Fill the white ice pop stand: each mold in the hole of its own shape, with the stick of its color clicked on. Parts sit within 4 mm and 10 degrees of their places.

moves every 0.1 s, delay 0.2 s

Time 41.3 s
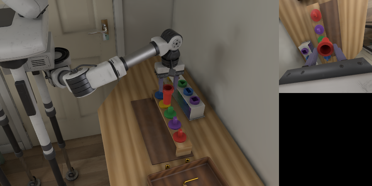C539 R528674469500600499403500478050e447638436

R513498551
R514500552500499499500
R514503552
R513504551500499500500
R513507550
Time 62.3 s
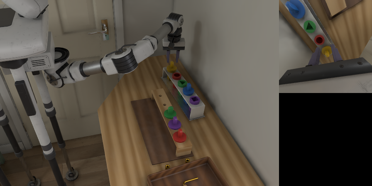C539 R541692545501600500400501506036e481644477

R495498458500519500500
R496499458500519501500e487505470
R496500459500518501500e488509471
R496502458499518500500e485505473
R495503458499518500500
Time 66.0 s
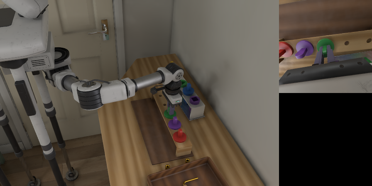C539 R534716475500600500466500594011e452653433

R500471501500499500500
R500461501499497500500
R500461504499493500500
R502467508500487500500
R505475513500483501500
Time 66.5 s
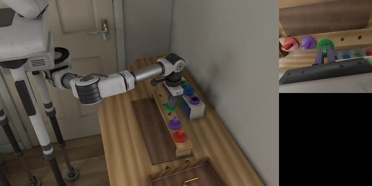C539 R534703475500600500463501593011e452648434

R507480518500482501500
R508484521500482500500
R509487523500482500500
R509489525500482500500
R509491526500482500500
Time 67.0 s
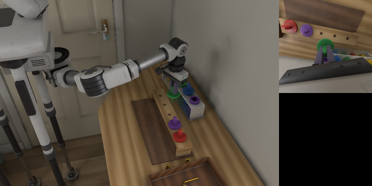C539 R537691483500600500436500577011e457644440

R509492525500482499500
R510494526500482499500
R510495526500483500500
R510496527500483500500
R510497526500482500500
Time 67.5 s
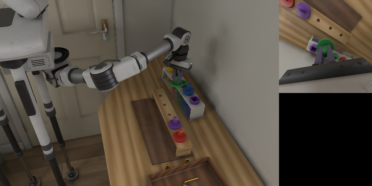C539 R542686497500600500414500551011e465643449

R510498526500482500500
R510500527500482500500
R510501527500482500500
R510502526500482500500
R510504526500482499500
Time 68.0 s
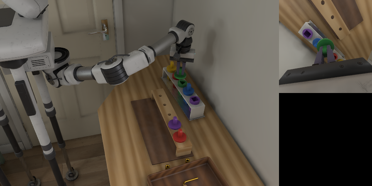C539 R547685510500600500403500523011e474645460

R510507526500482499500
R509509525500483500500
R508512521500483500500
R507515516500485500500
R504514510500488500500
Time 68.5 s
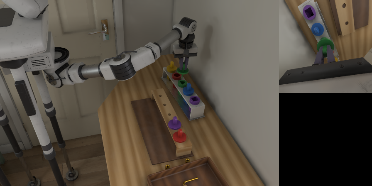C539 R553688524500600500401500490011e481648472

R502511505500492500500
R500507502500495499500
hold
hold
hold
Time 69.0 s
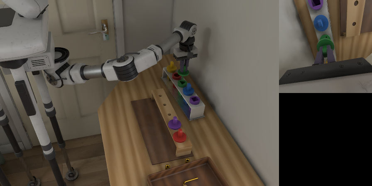C539 R554695530501600500405500469011e483651475

R501506499
R502512499
R501520499
R500524500
R500525500
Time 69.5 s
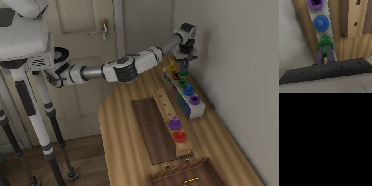C539 R555697529501600500405501470011e483653474

R500524500
R501524500
R501526500500500501500
R501523500
hold
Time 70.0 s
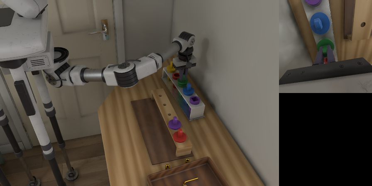C539 R555710529501600500405501470011e484658472

R500505500
R500499500
R500498500
hold
hold
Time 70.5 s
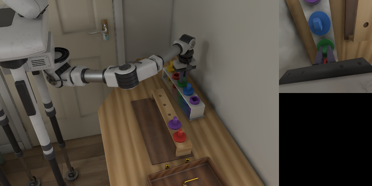C539 R555712529500600500405500469011e484660472

hold
R500500500500500500525
hold
hold
hold
hold
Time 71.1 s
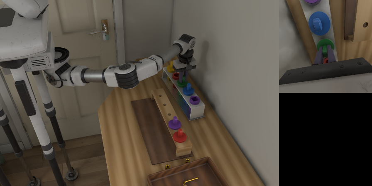C539 R555711529500600500405500469021e484659472

hold
R500498500
R500489501
R500479500
R498468494
R496462485
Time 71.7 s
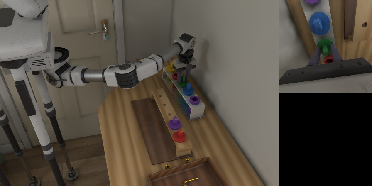C539 R555710529500600500405500469036e484658472

R493466472500501500500
R490476461
R489486454500501500500
R489491452500501500500
R488495452
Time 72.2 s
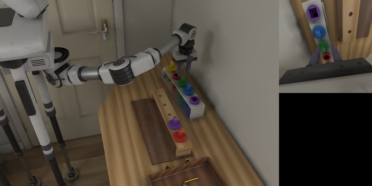C539 R552693518500600500404500470036e479650466

R488497451500501501500
R488500451500502501500
R489503451
R489505452499501500500
R488508452499501500500
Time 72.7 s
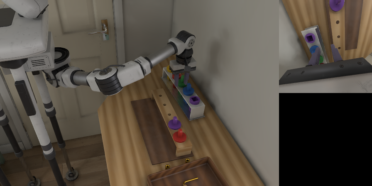C539 R546690492500600500404500473036e467649448

R488511453500502500500
R489515455
R491520462
R494522470
R496520482499501501500
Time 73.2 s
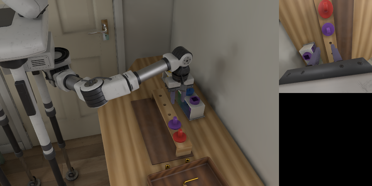C539 R540694469501600500403501475036e455653435

R498515492
R500508498
hold
R500500500
hold
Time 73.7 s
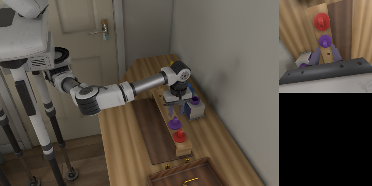C539 R537704457500600499403500476036e451657430

R500501500
R500509500501503499500
R500518500501505500500
R500524500500504500500
R501525500
R500519499
R500510500
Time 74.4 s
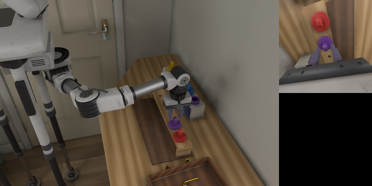C539 R537709457500600500402500480036e451660429

R500504500
hold
hold
hold
R500500500500500500464
hold
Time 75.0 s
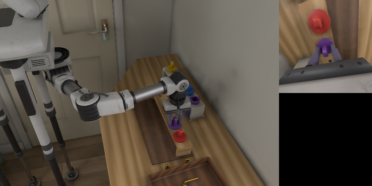C539 R537716457500600500402500481036e451663429

hold
hold
hold
hold
R500494500
R500484501
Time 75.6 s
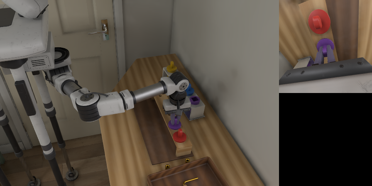C539 R537716457500600500402500481011e451663429

R500471501
R500458501500499500500
R504453507500498500500
R512456517500498500500
R520464526500497500500
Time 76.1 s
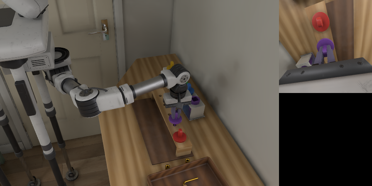C539 R537705458500600500402500480011e451657430

R525473534500497500500
R528482538500497500500
R530489540500497500500
R531496541500497500500
R531502541500497499500
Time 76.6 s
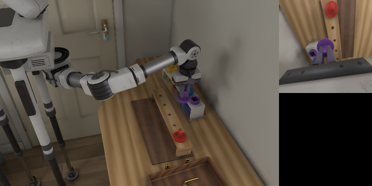C539 R547687470500600500403500476011e464649444

R529509537500497499500
R524517530500497499500
R516521521
R508518510
R503512503500499500500
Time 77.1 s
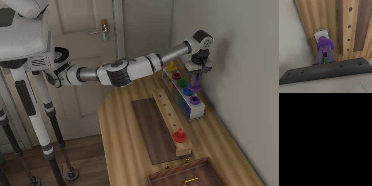C539 R564690492500600500405500470011e479651465

hold
hold
hold
hold
hold
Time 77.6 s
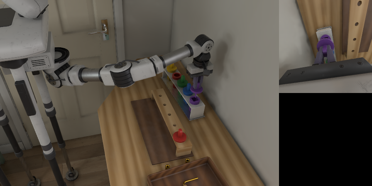C539 R566695495500600500405500468011e481654467

R500506500500501500500
R500513500
R500520500
R500525500
R500526499
R500524499
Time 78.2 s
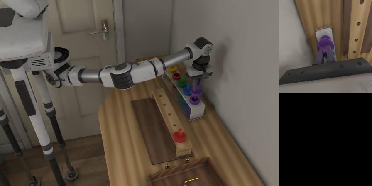C539 R566700495500600500405500469011e481656466

R500525500
R501528500
R501525499
hold
R500507500
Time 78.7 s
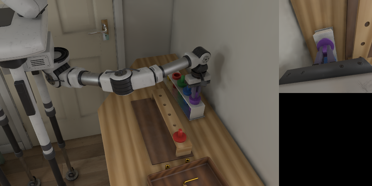C539 R566711495501600500405501469011e481661463

R500502500
R500500500
hold
hold
R500500500500500500525
